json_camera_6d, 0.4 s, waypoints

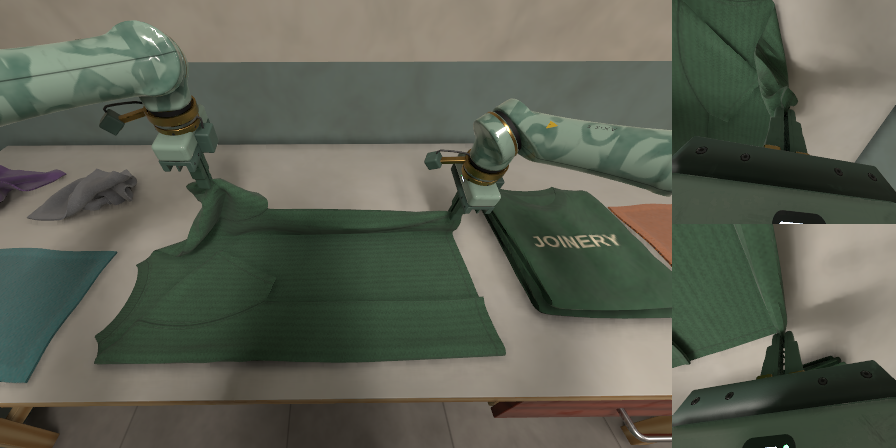R 253 -24 602, -1 55 84, 0 -84 55, 4. L -243 -81 525, -5 58 81, -2 -81 58, 3. Base. Head 0 45. Camera 1291, 0 -71 -71
{"right": {"position": [0.253, -0.024, 0.602], "rotation": [-1.000, 0.000, -0.006, -0.004, -0.836, 0.549], "gripper": 0.004}, "left": {"position": [-0.243, -0.081, 0.525], "rotation": [-0.998, -0.014, -0.054, -0.020, -0.811, 0.585], "gripper": 0.003}, "base": [0.000, 0.000, 0.000], "head": [-0.001, 0.785]}

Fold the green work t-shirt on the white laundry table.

{"right": {"position": [0.252, -0.034, 0.612], "rotation": [-1.000, -0.005, 0.000, 0.004, -0.834, 0.552], "gripper": 0.005}, "left": {"position": [-0.243, -0.091, 0.534], "rotation": [-0.999, -0.018, -0.050, -0.015, -0.809, 0.587], "gripper": 0.000}, "base": [-0.013, 0.000, -0.002], "head": [-0.001, 0.788]}
